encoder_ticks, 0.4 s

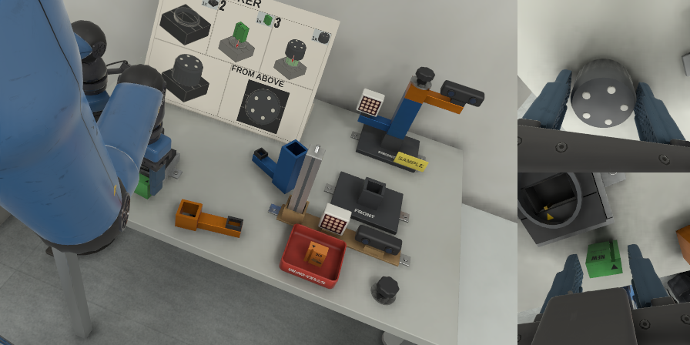R joints -25 14 69 0 -84 26, 474 -31 839, -1 0 -100, -1 -100 0, 52. L joints -8 22 53 0 -75 159, 545 147 818, 0 0 -100, -49 -87 0, 68. Torso joints 815. Base. Camera -24 -408 1529, 67 20 -71, 44 -88 17
1764,2209,2834,2050,1097,2341,52,1952,2303,2650,2048,1192,3856,68,815,0,0,2048

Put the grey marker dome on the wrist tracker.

1763,2207,2837,2050,1096,2341,12,1952,2303,2650,2047,1192,3856,68,815,0,0,2048
